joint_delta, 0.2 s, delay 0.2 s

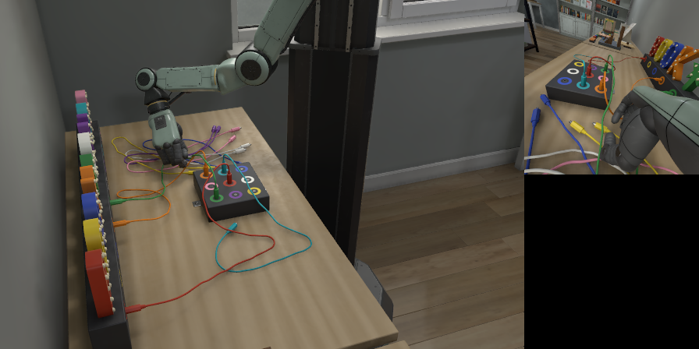R joints 92 21 61 30 -109 -101, 146 -387 37, -11 30 -95, 95 31 -1, 11, tips 22 35 129, 23 77 131, 8 53 90, -13 49 79. Torso joints 768. Base. Camera 1377 190 840, -81 -22 -53, -26 97 -1

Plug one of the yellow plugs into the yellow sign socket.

R495517459491503479499t500500500i500500501m500500500r500500500 B500500500
